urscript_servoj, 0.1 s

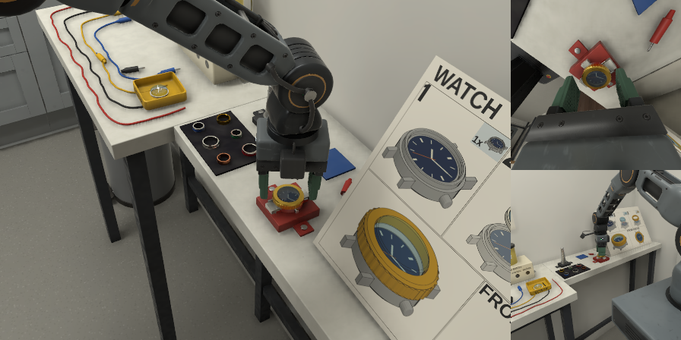R joints 1 51 78 2 52 107, 612 -10 52, 0 2 -100, 94 -33 -1, 60. Torso joints 535. Camera 386 -519 578, 24 70 -67, 95 -32 1
servoj([0.0259, 0.8826, 1.3532, 0.0292, 0.9039, 1.8619])
rq_move(93)
set_torso([0.535])

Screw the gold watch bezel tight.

servoj([0.0676, 0.8246, 1.3989, 0.1840, 0.9300, 1.7458])
rq_move(85)
